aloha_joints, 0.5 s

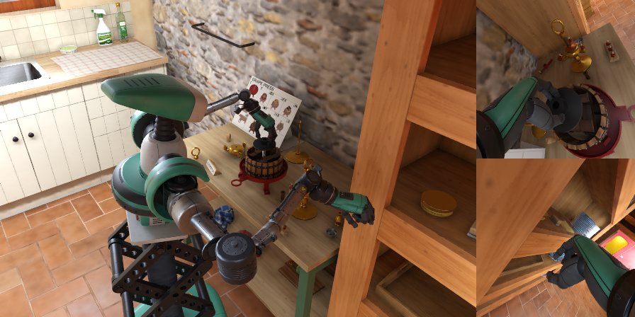R joints 92 81 -79 119 34 -74 74, 555 -399 1060, 36 -21 -91, 79 -45 42, 18, tips 15 24 124, 15 70 126, 6 43 74, -10 40 66, -21 39 60. L joints 39 56 -15 99 81 -80 -30, 524 311 957, 2 0 -100, -67 74 -2, 32, tips 15 -23 124, 24 -70 125, 5 -70 125, -10 -43 56, -22 -41 51. Torso joints 245. Base. Camera -86 -1150 1889, 26 80 -55, 95 -32 -1
[0.673, 0.984, -0.256, 1.721, 1.415, -1.389, -0.517, 0.33, 0.015, -0.023, 0.124, 0.024, -0.070, 0.125, 0.005, -0.070, 0.125, -0.010, -0.043, 0.056, -0.022, -0.041, 0.051, 1.607, 1.408, -1.383, 2.083, 0.588, -1.296, 1.296, 0.19, 0.015, 0.024, 0.124, 0.015, 0.070, 0.126, 0.006, 0.043, 0.074, -0.010, 0.040, 0.066, -0.021, 0.039, 0.060, 0.245, 0.000, 0.000, 0.000]

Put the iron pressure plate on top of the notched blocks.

[0.595, 0.977, -0.257, 1.716, 1.395, -1.320, -0.552, 0.18, 0.018, -0.054, 0.114, 0.022, -0.055, 0.121, 0.005, -0.055, 0.120, -0.010, -0.043, 0.056, -0.021, -0.041, 0.051, 1.606, 1.410, -1.383, 2.085, 0.588, -1.295, 1.296, 0.19, 0.015, 0.024, 0.124, 0.015, 0.069, 0.126, 0.006, 0.044, 0.073, -0.010, 0.040, 0.066, -0.022, 0.039, 0.059, 0.245, 0.000, 0.000, 0.000]
